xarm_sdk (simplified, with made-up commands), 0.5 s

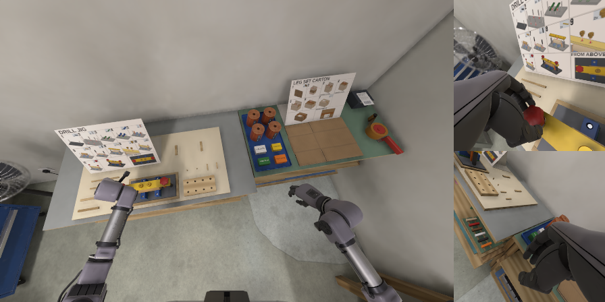R 311 -320 188, 0 0 -100, 82 57 0, 22, tips 15 29 124, 22 66 126, 5 65 125, -11 40 66, -27 38 60. L 367 533 156, -1 0 -100, -36 -93 0, 32, tips 16 -21 124, 22 -68 126, 5 -67 124, -12 -43 56, -28 -40 51. Base. Head 0 66. Camera 220 0 928, 41 0 -91, 0 -100 0
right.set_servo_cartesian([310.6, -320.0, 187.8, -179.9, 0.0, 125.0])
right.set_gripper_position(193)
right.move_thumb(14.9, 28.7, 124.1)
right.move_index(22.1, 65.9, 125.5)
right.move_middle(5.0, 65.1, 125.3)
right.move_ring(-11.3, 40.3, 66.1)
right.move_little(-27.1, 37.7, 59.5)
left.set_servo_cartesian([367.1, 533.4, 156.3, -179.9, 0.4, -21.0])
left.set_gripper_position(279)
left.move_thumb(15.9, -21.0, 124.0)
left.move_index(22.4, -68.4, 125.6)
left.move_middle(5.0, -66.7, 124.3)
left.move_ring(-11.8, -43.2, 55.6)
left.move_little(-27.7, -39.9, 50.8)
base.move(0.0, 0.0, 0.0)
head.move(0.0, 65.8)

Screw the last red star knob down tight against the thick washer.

right.set_servo_cartesian([309.9, -319.5, 187.6, -179.9, 0.0, 125.0])
right.set_gripper_position(190)
right.move_thumb(15.0, 29.4, 124.1)
right.move_index(22.6, 66.7, 125.3)
right.move_middle(5.0, 65.0, 125.1)
right.move_ring(-11.4, 40.3, 65.8)
right.move_little(-27.3, 37.5, 58.9)
left.set_servo_cartesian([364.7, 531.3, 156.2, -179.9, -0.1, -80.2])
left.set_gripper_position(146)
left.move_thumb(15.2, -37.8, 120.2)
left.move_index(21.4, -57.6, 122.6)
left.move_middle(5.0, -60.7, 122.4)
left.move_ring(-11.6, -43.4, 55.6)
left.move_little(-27.4, -39.7, 51.1)
base.move(-0.1, 0.1, 0.0)
